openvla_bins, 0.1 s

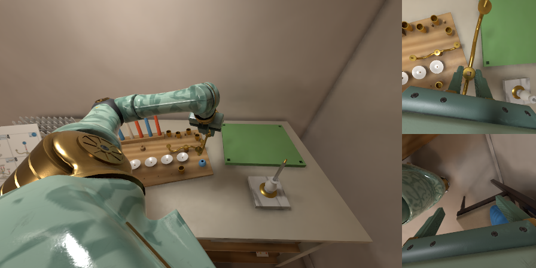R 441 621 228, 0 75 66, 97 17 -19, 110. L 30 -7 581, 12 43 90, 95 22 -23, 25. Base. Head 50 41. Camera 1390, 0 -75 -66

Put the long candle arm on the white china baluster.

128 128 128 128 128 128 255 136 129 124 128 139 136 36 128 128 128 128 128
